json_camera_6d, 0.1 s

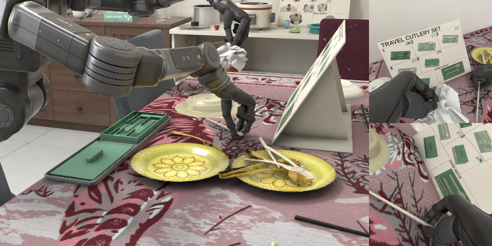R 137 19 1280, 4 97 26, 92 -13 37, 1, tips 14 38 124, 24 54 125, 6 55 125, -10 43 56, -22 42 51. L 146 -235 1453, -13 99 -9, -94 -9 32, 0, tips 15 -41 125, 24 -50 126, 3 -46 125, -10 -43 56, -22 -42 51. Base. Camera 1197, -1 -95 -32
{"right": {"position": [0.137, 0.019, 1.280], "rotation": [-0.389, -0.225, 0.893, 0.921, -0.133, 0.367], "gripper": 0.001, "thumb": [0.014, 0.038, 0.124], "index": [0.024, 0.054, 0.125], "middle": [0.006, 0.055, 0.125], "ring": [-0.010, 0.043, 0.056], "little": [-0.022, 0.042, 0.051]}, "left": {"position": [0.146, -0.235, 1.453], "rotation": [-0.303, -0.130, -0.944, -0.944, -0.093, 0.315], "gripper": 0.000, "thumb": [0.015, -0.041, 0.125], "index": [0.024, -0.050, 0.126], "middle": [0.003, -0.046, 0.125], "ring": [-0.010, -0.043, 0.056], "little": [-0.022, -0.042, 0.051]}, "base": [0.000, 0.000, 0.000]}

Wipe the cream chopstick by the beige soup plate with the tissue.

{"right": {"position": [0.137, 0.023, 1.282], "rotation": [-0.385, -0.223, 0.896, 0.922, -0.130, 0.364], "gripper": 0.000, "thumb": [0.017, 0.056, 0.118], "index": [0.022, 0.045, 0.122], "middle": [0.005, 0.046, 0.121], "ring": [-0.010, 0.043, 0.056], "little": [-0.021, 0.041, 0.051]}, "left": {"position": [0.146, -0.235, 1.453], "rotation": [-0.303, -0.130, -0.944, -0.944, -0.093, 0.316], "gripper": 0.000, "thumb": [0.017, -0.060, 0.117], "index": [0.021, -0.041, 0.122], "middle": [0.005, -0.039, 0.121], "ring": [-0.010, -0.042, 0.056], "little": [-0.021, -0.042, 0.050]}, "base": [0.000, 0.000, 0.000]}
